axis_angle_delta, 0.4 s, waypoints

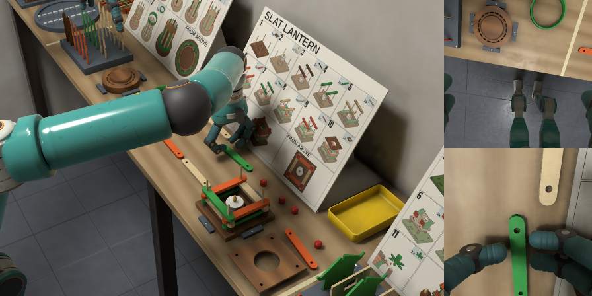R 615 -214 16, 0 0 -100, 100 -4 0, 19, tips 0 -18 130, 12 18 131, -12 18 131. L 509 129 263, 0 0 -100, 0 -100 0, 126, tips 0 75 145, 12 -74 147, -12 -74 147. Base. Camera -110 -1078 953, 49 60 -64, 77 -63 0

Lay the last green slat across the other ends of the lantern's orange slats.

right position: 0.0 0.0 -1.1; rotation: 0.40 -0.33 0.85 0.6; gripper: 1.8; thumb: 0.0 0.2 0.0; index: 0.0 -0.2 0.0; middle: 0.0 -0.2 0.0
left position: 0.0 0.0 0.0
